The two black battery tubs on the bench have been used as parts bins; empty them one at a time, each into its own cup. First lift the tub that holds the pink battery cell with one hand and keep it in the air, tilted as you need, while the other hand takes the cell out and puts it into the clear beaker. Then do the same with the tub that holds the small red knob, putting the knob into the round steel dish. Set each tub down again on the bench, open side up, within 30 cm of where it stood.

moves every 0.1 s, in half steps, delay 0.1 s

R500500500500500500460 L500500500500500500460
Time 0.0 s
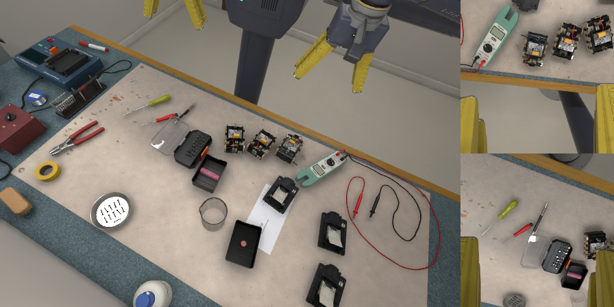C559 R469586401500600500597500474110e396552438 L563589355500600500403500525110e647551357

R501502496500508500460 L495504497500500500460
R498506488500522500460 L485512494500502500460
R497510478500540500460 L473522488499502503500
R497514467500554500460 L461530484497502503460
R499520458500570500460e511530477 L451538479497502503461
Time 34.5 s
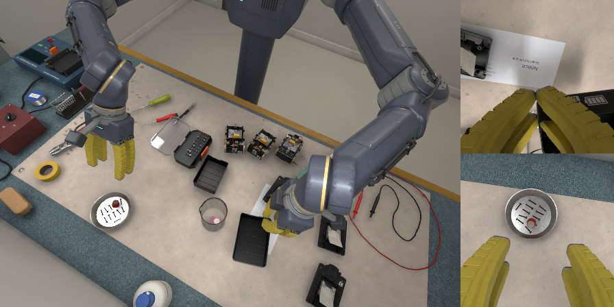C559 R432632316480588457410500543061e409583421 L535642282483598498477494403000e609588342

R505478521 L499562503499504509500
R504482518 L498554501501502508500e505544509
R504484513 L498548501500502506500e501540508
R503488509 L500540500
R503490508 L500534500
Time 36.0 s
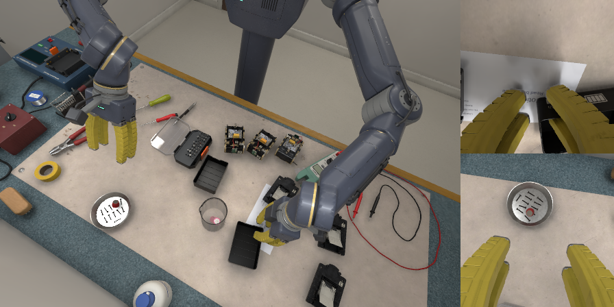C559 R434626322480588458410500543061e406579423 L535660282476597499475492404021e610598344

L506418506500500500539
L518408521
L532410533
L539424540
L537440540
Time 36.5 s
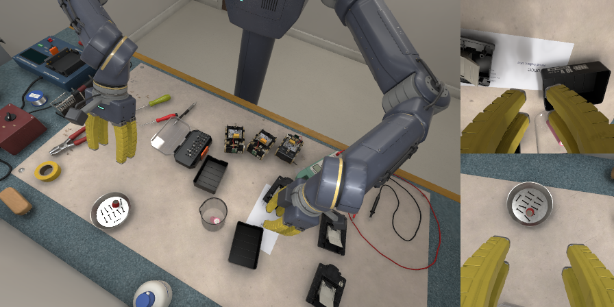C559 R434626322480588458410500543061e406579423 L540638287476597498475492404024e621587344

L531458534
L520472523
L510488511
hold
hold
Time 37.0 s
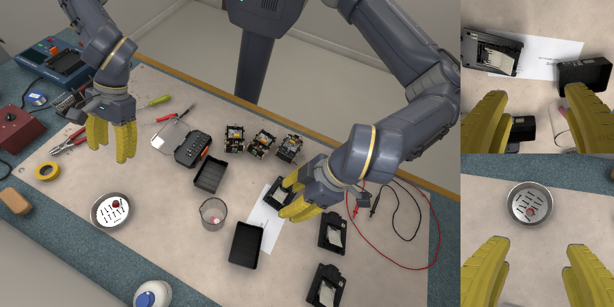C559 R434626322480588458410500543061e406579423 L545630293476597498475492404061e628583346

L500500500
hold
hold
hold
hold
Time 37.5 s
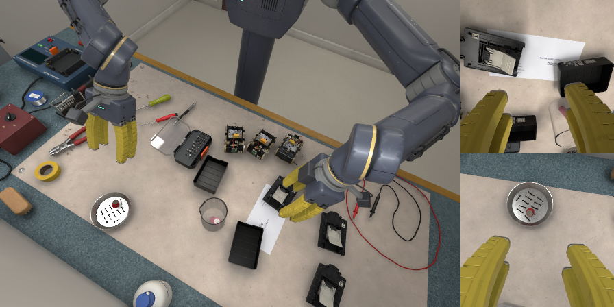C559 R434626322480588458410500543061e406579423 L545630293476597499475492404061e628583346

hold
hold
hold
hold
hold
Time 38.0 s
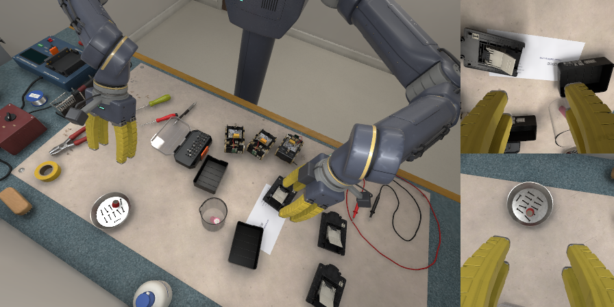C559 R434626322480588458410500543061e406579423 L545630293476597499475492404061e628583346

done
